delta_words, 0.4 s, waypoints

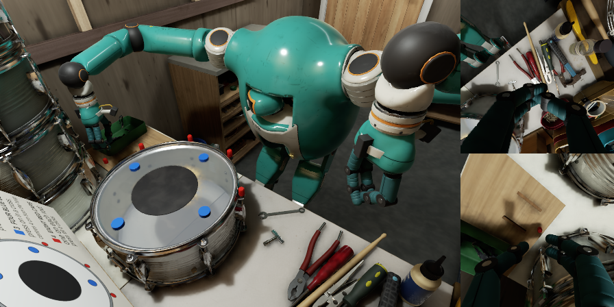R -453 488 685, 1 100 0, 1 0 -100, 26, tips 0 -22 146, 12 21 147, -12 21 146. L 202 350 286, 0 100 -1, 20 -1 -98, 0, tips 0 -1 139, 12 7 141, -12 0 145. Base. Camera 1378, -5 64 77, 100 7 0

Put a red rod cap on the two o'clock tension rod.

R left 9 down 91 near 4 tipaway 0t500500500i500501500m500500500 L up 1 tipaway 0t500508503i500487507m500493503 B500500500
